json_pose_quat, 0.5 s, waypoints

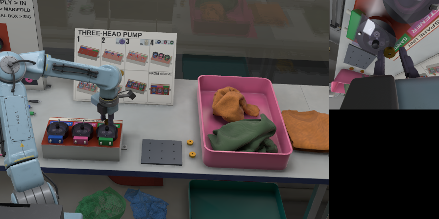R 477 -170 118, 0 -1 -100, 67 74 -1, 30. Camera -809 -322 1177, 79 -3 -61, 1 -100 5
{"arm": {"position": [0.477, -0.170, 0.118], "rotation": [0.003, 0.360, 0.933, -0.005], "gripper": 0.030}}

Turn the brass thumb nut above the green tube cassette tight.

{"arm": {"position": [0.477, -0.173, 0.131], "rotation": [-0.001, 0.353, 0.936, 0.000]}}
